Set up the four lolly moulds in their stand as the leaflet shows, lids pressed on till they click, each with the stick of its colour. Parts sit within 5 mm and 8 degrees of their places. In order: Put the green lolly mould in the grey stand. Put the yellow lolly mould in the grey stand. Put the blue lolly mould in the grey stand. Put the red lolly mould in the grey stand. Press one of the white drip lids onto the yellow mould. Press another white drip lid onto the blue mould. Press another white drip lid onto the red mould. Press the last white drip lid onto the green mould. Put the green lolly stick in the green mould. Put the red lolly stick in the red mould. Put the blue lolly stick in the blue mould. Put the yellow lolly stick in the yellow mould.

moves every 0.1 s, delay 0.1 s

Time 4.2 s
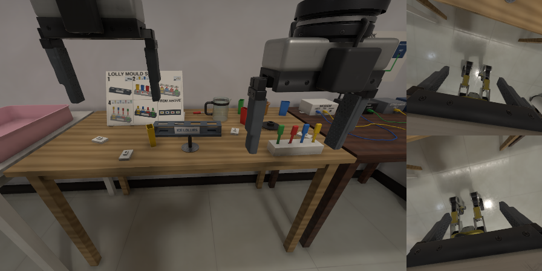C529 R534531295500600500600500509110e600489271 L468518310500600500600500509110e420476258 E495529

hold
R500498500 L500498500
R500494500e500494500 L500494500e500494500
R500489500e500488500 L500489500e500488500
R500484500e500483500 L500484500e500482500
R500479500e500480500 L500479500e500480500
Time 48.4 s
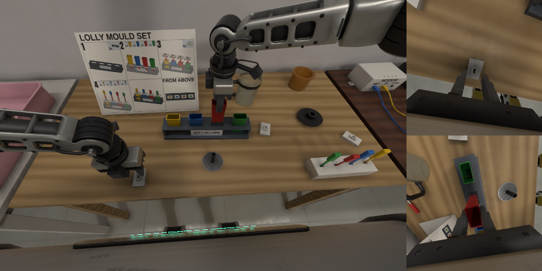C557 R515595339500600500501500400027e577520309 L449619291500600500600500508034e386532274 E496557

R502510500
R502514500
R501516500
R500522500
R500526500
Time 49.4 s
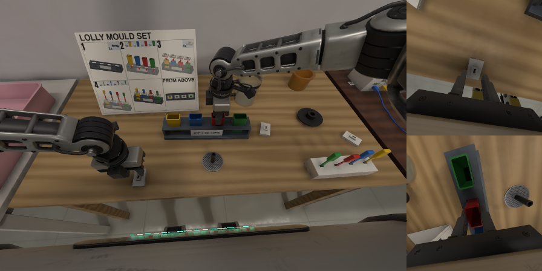C557 R515612339500600500501500400027e575529310 L449619291500600500600500508034e386532274 E496557

hold
hold
R500500500
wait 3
R500500500500500500515
hold
hold
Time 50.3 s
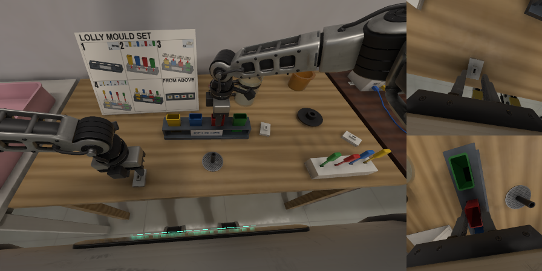C557 R515613339500600500501500400041e574530310 L449619291500600500600500508034e386532274 E496557

hold
R500496500 L500504500
R500485499 L501513500
R501475499500498500500 L501519499
R505472500500494499500 L500518499
R511476500500490500500 L500513499
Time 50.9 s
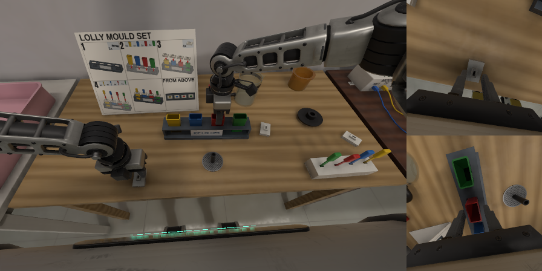C557 R515607339500600501502501400042e576527309 L449624291500600500600500508034e387535275 E496557

R519483501500486500500 L500506500
R525491501500483500492 L500501500500500500466
R527495501499482500500
R528498501499482500500
R528499501500482500500
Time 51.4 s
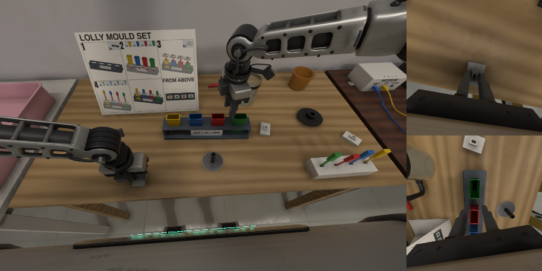C557 R527599340500600500531500405034e588522305 L449627291500600500600500508013e388537275 E496557

R528501501500482500500
R527502500500482500500
R528503500500482499500 L500496501
R528504501500482499500 L501486501500497500500
R527505501499482500500 L503479504500493499500
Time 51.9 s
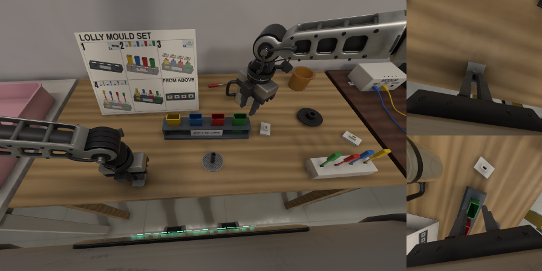C557 R542600340500600501561500421034e599523299 L449626291500600500600500509013e388535275 E496557

R527507501499482500500 L505478509500488498500
R527508501500482500500e513500490 L507479513499484498500
R526510501500482500500 L509480515499483498500
R525512501500482500500 L510482517499483497500
R524515501500482500500 L510483518500482497500
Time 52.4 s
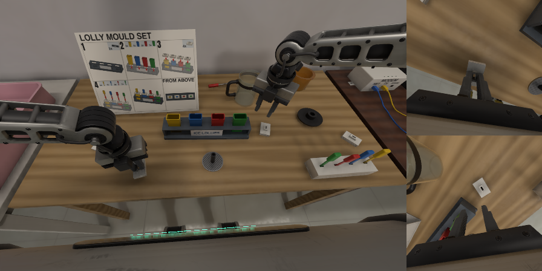C557 R555604341500600500582500443034e605524294 L452616296503600500595497531013e387532275 E496557

R520518501500483500500 L510484518500482498500
R514520500500484500500 L510484519500483498500
R508522500500487500500 L510484519500483497500e505492507
R504523500500492499500 L511484519501482497500
R501520500 L511485520501482498500
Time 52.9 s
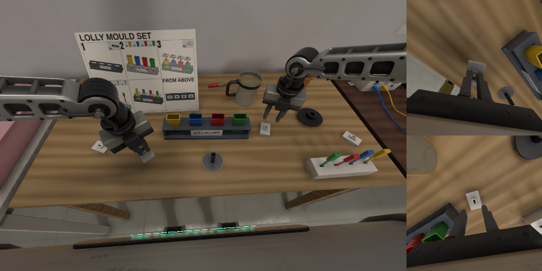C557 R565615341500600500596500471034e607529292 L458606307508600501578493563013e390528279 E496557

R500512500 L510486520501483498500
R500505500 L510486520501483497500
R500501500 L511486520501482497500
L511486520501482498500
L511487521502482498500
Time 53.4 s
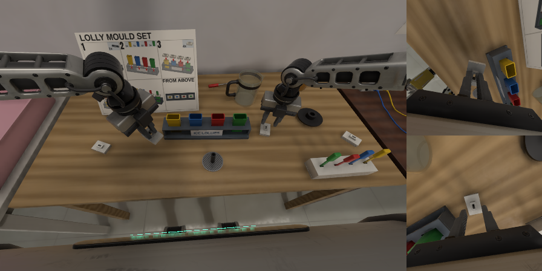C557 R565620341500600500596500472034e607531293 L464598318512599506552489585013e395527284 E496557

L511488521502483498500
L511488521502483498500
L510488522502482498500
L511489523502482498500
L511493522502483498500e513495510
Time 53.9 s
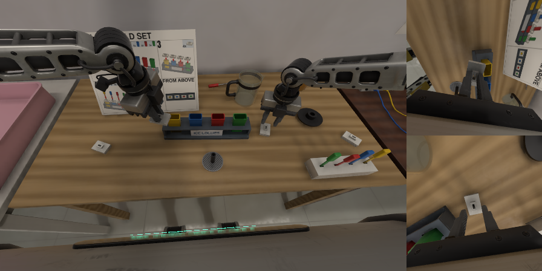C557 R565619341500600500596500472034e607531293 L469591329512598513521484596013e401525289 E496557

L510497521502484498500
L507504516502487499500
L504514508501492499500
L501517503
L500512501
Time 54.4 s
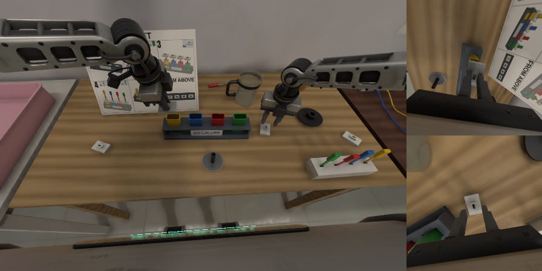C557 R565619341500600500596500472034e607531293 L473594337511598518499482598013e406527292 E496557

L500505500
hold
hold
hold
L500507500
L501514500
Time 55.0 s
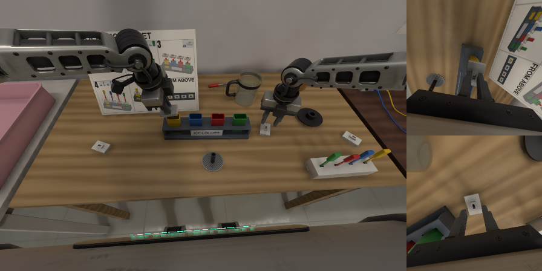C557 R565619341500600500596500472034e607531293 L473596337511598518499482598013e406528293 E496557

L502516500
L501513501
L501509501500500501500
L501506501
L502503502
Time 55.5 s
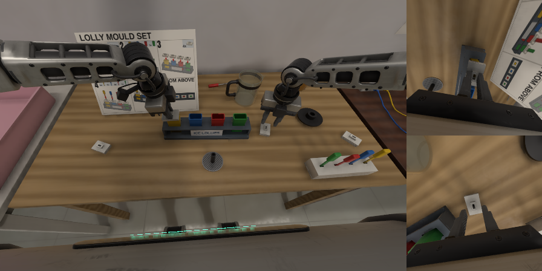C557 R565619341500600500596500472034e607531293 L474603338510598518499482598013e407531293 E496557

L502501503
L503499503
L504500502
L503502500
L500504500499499500500
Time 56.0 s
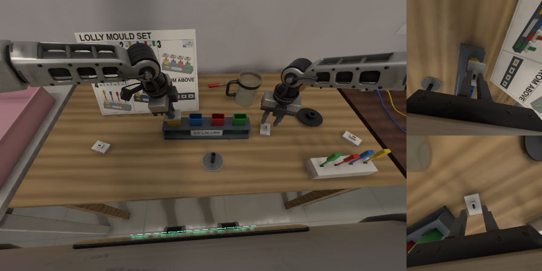C557 R565619341500600500596500472034e607531293 L475604339510598518499482598013e409531294 E496557

L499504500495500503500
L500504501491500506500
L500504501488500507500
L500505501488499506500
L500508500493499504500
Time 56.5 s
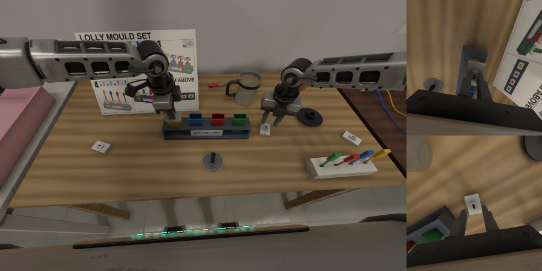C557 R565619341500600500596500472034e607531293 L475605339503600506499494600013e415532297 E496557

L500510499
L499513499
L499516499
hold
L499514498
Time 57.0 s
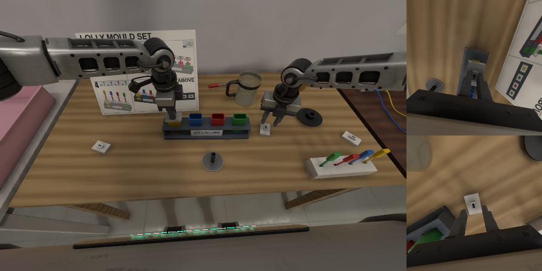C557 R565619341500600500596500472034e607531293 L475606340500600501499499600013e419533300 E496557

L499508498
L499502498
L499501499
hold
hold
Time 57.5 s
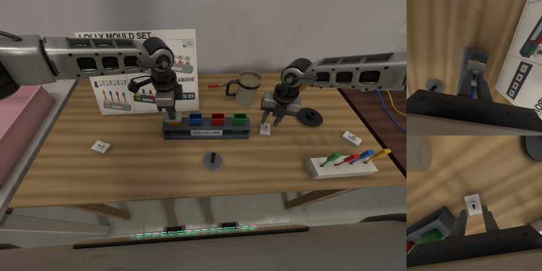C557 R565619341500600500596500472034e607531293 L475606339500600501499499600013e418532299 E496557

hold
L499501499499500500515
hold
L500500500
hold
R500502500 L500498500
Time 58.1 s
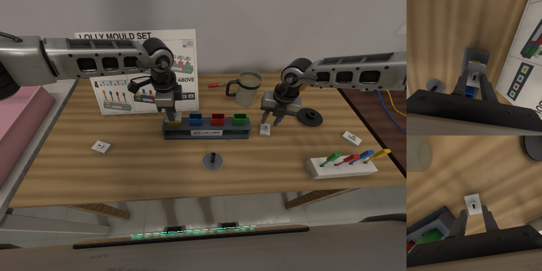C557 R565619341500600500596500472034e607531293 L475606339500600500499500600028e418533299 E496557

R499510500 L499488500500501500500
R499518500 L495478499500501500506
R499519500 L480480495500503500500
R500515500 L463488489500505500500e467487484
R499508500 L453496487500507500500
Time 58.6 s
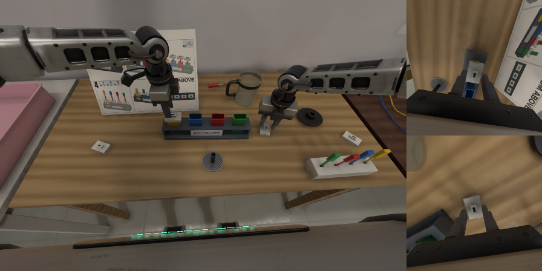C557 R564625341500600500596499472034e605534294 L471600338500600500501500600034e414529297 E496557

R500503499500500501466 L452501487500507500500
L452505487500507500500
R500500500500500500500 L452507486500507500500
L452509486499506501500
L452510486499506501500
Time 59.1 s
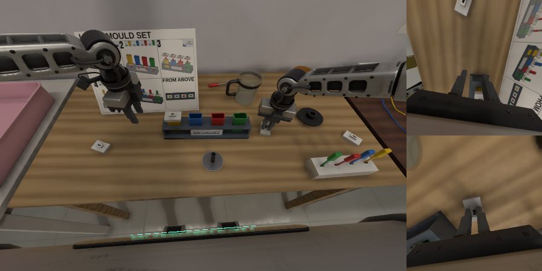C557 R564627341500600500596500472013e605535294 L446599331500600501514499599034e394526283 E496557

L452511487500506500500
R500497500 L453512487500507500500
R500486500500502500500e503491498 L453513487500507500500
R499474500500506501500e505484498 L455516487500506500500
R495465500500511502500 L460520489500506501500e490504480
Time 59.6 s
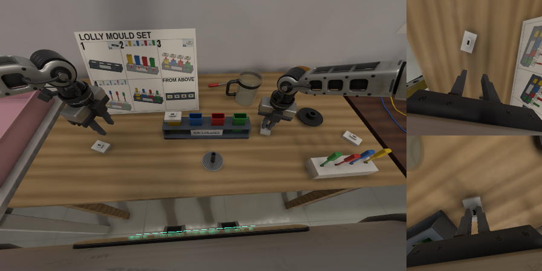C557 R565625341500600500596500471013e605534294 L420606324500600500526500597034e382528267 E496557

R491460499499516503500 L468524491499505501500e494504487
R484459500499518503500 L482523496500503500500
R479462498499518503500 L494521498
R473465498500518503500 L500513500
R469469498501519503500 L500506500
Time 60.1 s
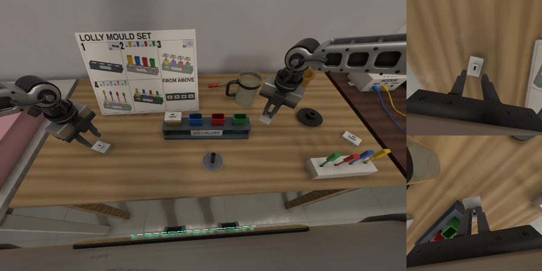C557 R558605340495600500584504446013e608524292 L407618320500600500533500594034e379531261 E496557

R465474498501519503500
R462478498500518503500
R459481499501518503500
R458484498501518503500
R458487498502518503500
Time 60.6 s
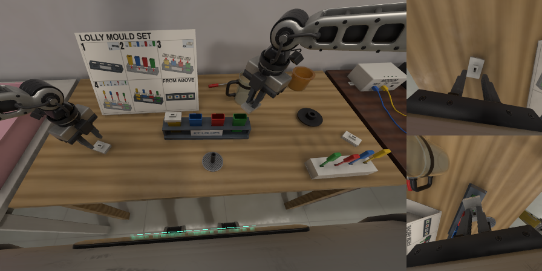C557 R536590339490599505558509419013e599518298 L407619320500600500533500594034e379532261 E496557

R457491498502518503500
R456494498502519503500
R456496498502519503500e467494515
R457499498502518503500 L500501500
R458503498502518502500
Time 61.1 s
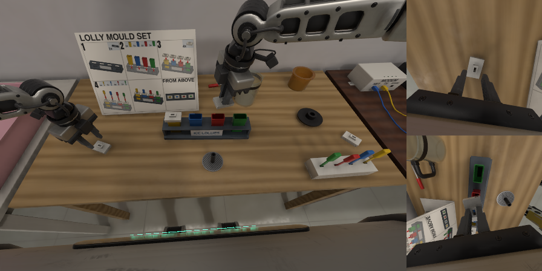C557 R515586338488599511530514406013e587516305 L407619320500600500533500594034e379532261 E496557

R461508498502518502500
R466514499502516502500
R480519499502510502500
R493520500501504501500
R500515500
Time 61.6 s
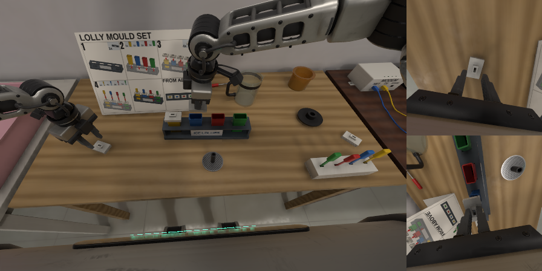C557 R497593337489598518501518402013e570519310 L407619320500600500533500594034e379532261 E496557

R500507500
R500502500
hold
hold
R499507500500501500500
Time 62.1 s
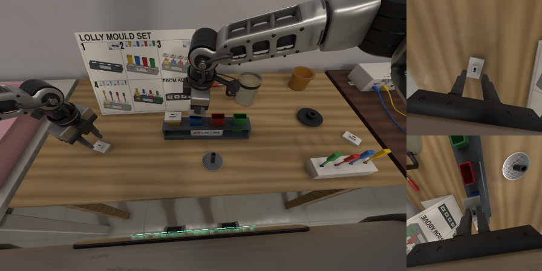C557 R497596337489598518501518402013e570520310 L407619320500600500533500594034e379532261 E496557

R499514501
R499516501
R498514501
R498510501
R499505502
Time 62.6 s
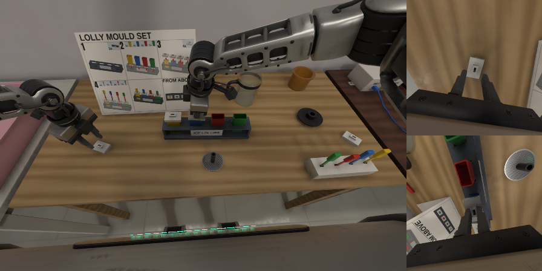C557 R496602338489598518500518402013e568524311 L407619320500600500533500594034e379532261 E496557

R499502503
R498501503
R497500502
R496500501
R497502500
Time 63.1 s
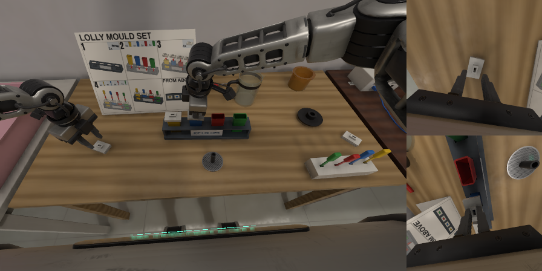C557 R495603339489598518500518402013e567525311 L407619320500600500533500594034e379532261 E496557

R499504500500500499500
R501505501496500497500
R501504501491500495500
R500504501488500493500
R500505500488500493500
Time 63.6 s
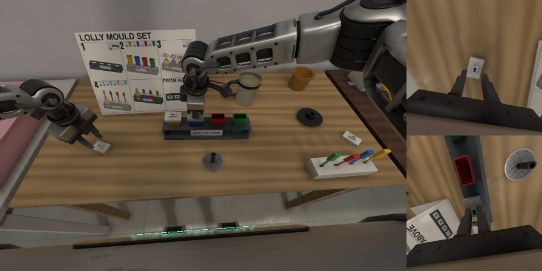C557 R495605339496600507501507400013e561527312 L407619320500600500533500594034e379532261 E496557

R500508500493500496500
R500511500
R501513499
R501516499
hold
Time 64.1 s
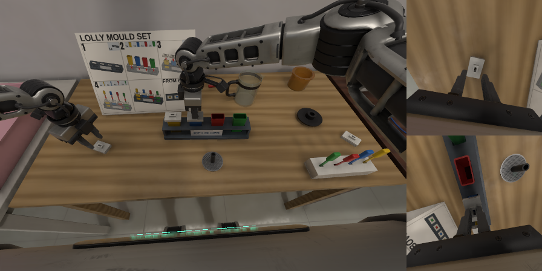C557 R494606340499600501501501400013e557529312 L407619320500600501533500594034e379532262 E496557

R501514499
R501508499
R501502499
R500501499
hold
hold
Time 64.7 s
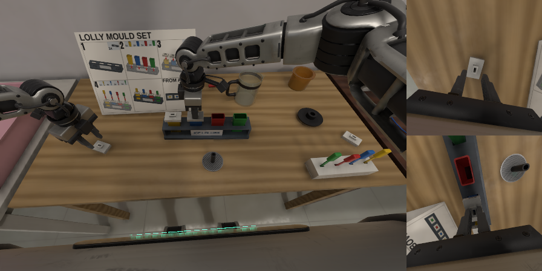C557 R495606340499600501501501400013e558529312 L407619320500600500533500594034e379532261 E496557

hold
R500501499499500500515
L500500500
hold
hold
